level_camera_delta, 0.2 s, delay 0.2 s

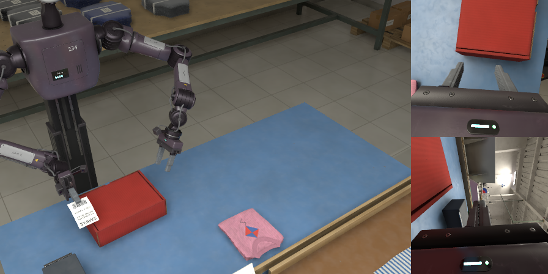R -485 1180 1191, 57 6 -82, 3 -100 -5, 0. L -182 1170 1385, -31 88 -37, -61 12 79, 61. Base. Camera 1350, -1 60 80, 100 1 0

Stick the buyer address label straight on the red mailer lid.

R535501547504499502504 L500500500 B500500500
